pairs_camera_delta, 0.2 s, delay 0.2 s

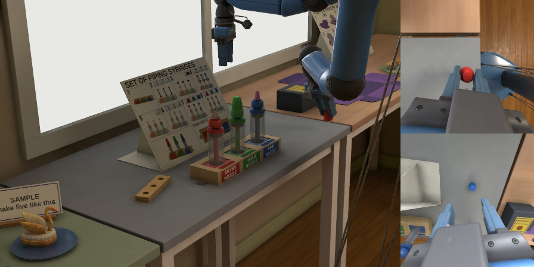R 90 -256 2196, 4 95 32, 35 -31 88, 54. L 427 -73 2089, 36 75 55, 66 22 -72, 28. Base. Camera 1554, -3 -94 -33

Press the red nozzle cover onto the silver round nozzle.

R: position x=+21 y=+25 z=+11 rotation rx=+1.9 ry=-1.5 rz=+4.1 | L: position x=-44 y=-78 z=-67 rotation rx=-6.6 ry=-18.6 rz=-4.3 grip=-28 | base forward=+0 left=+0 turn_left=+0.0
